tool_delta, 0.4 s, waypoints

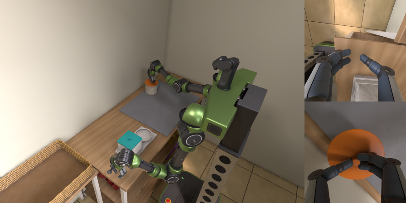R 45 1081 1663, 1 100 -3, 43 -3 -90, 9, tips 0 -13 128, 12 13 131, -12 13 131. L -156 1125 678, 0 100 0, -84 0 55, 21, tips 0 20 145, 12 -18 146, -12 -18 146. Base. Camera 2009, 3 63 78, 100 -5 0

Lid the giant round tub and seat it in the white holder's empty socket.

R500500522500500500491t500504499i500494497m500494497 L500500500500500500501t500500500i500500500m500499500 B500500500
